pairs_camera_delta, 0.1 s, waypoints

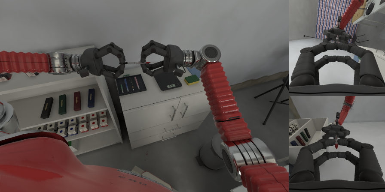R -16 -128 449, -100 3 -3, 0 -64 -77, 2, tips 18 -9 131, 18 9 131, -18 6 129, -18 -6 129. L -65 -125 451, 100 -5 1, 3 75 66, 0, tips 18 8 130, 18 -8 130, -18 -6 129, -18 6 129. Camera 1490, 0 -64 -77

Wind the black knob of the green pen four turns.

R: position x=+1 y=+0 z=+0 rotation rx=+0.5 ry=+0.4 rz=+0.3 grip=-2 thumb thumb_x=+0 thumb_y=+8 thumb_z=-5 index index_x=+0 index_y=-13 index_z=-8 middle middle_x=+0 middle_y=-9 middle_z=-6 ring ring_x=+0 ring_y=+9 ring_z=-6 | L: position x=-1 y=-5 z=-7 rotation rx=+27.0 ry=-1.1 rz=+0.2 grip=-1 thumb thumb_x=+0 thumb_y=-4 thumb_z=-2 index index_x=+0 index_y=+8 index_z=-3 middle middle_x=+0 middle_y=+7 middle_z=-3 ring ring_x=+0 ring_y=-6 ring_z=-3
